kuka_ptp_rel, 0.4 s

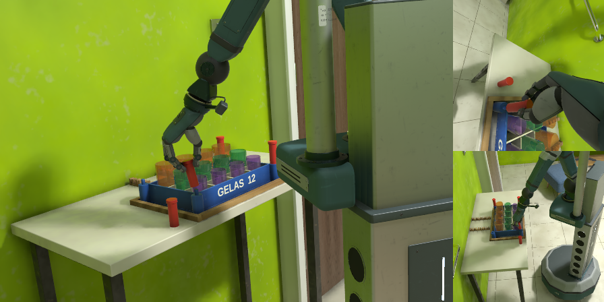R joints -61 12 132 6 -29, 274 371 132, 23 -20 -95, 11 98 -18, 15, tips 15 30 124, 22 61 125, 4 60 125. Torso joints 612. Base. Camera -848 504 411, 96 -19 -22, -22 -97 -8

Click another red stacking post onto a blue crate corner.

PTP_REL {A1 0.07, A2 3.27, A3 -4.66, A4 6.38, A5 1.18}
GRIP(0.5)
